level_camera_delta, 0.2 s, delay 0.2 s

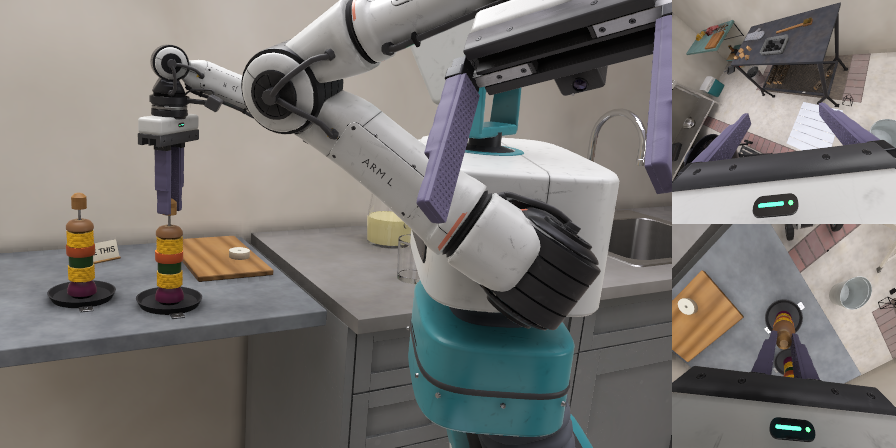R -291 299 1234, 0 100 0, -33 0 -94, 26. L 124 70 401, -26 66 -71, -76 31 57, 128. Base. Camera 494, 1 25 97, 100 -6 0

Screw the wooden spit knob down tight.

R499500501500603500486 L500500500 B500500500
